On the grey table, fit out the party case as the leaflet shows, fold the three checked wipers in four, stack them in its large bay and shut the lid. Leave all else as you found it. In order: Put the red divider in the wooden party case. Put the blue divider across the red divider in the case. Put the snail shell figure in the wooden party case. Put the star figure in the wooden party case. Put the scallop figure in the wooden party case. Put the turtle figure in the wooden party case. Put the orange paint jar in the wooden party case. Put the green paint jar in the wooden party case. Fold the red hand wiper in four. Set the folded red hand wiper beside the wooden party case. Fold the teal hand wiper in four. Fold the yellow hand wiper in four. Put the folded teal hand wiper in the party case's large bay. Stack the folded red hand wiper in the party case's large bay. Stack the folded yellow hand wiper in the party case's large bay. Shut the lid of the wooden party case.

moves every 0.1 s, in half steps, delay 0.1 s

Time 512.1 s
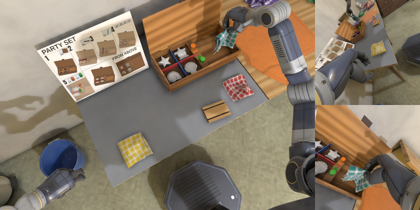C572 R574678396497600507451493587000t516542622i524555624m506555624r490543556l478542551e631666316 L423692239509599510431514429029t514475624i524431625m507431625r490460566l479461559e450671169

hold
hold
hold
hold
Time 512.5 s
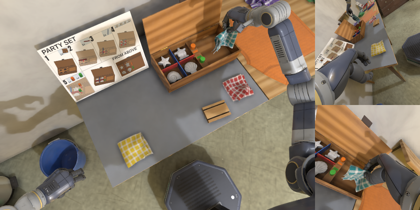C572 R574678396497600507451493587000t516542622i524555624m506555624r490543556l478542551e631666316 L423692239509599510431513429029t514475624i524431625m507431625r490460566l479461559e450671169

hold
hold
hold
hold
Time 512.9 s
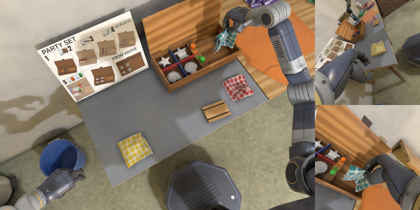C572 R574678396497600507451493587000t516542622i524555624m506555624r490543556l478542551e631666316 L423692239509599510431513429029t514475624i524431625m507431625r490460566l479461559e450671169

hold
hold
hold
R501506497498500501500
